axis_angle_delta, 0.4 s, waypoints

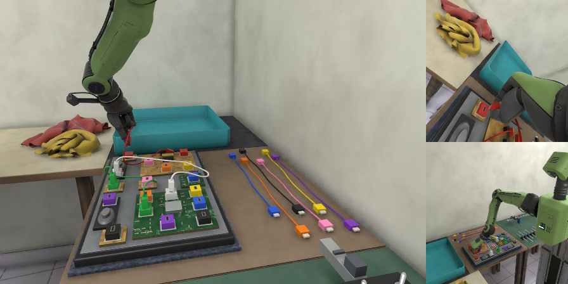R 329 -436 98, -4 -24 -97, 99 -11 -1, 6, tips 14 31 124, 15 62 126, 7 44 63, -10 42 56. Base. Camera -524 -492 359, 92 -23 -32, -25 -97 -1

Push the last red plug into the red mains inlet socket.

position: -0.1 0.2 -0.7; rotation: -0.29 -0.07 0.95 5.2; gripper: 0.0; thumb: 0.4 1.9 -0.6; index: 0.3 -1.8 -0.7; middle: 0.0 0.1 -0.1; ring: 0.0 0.1 0.0
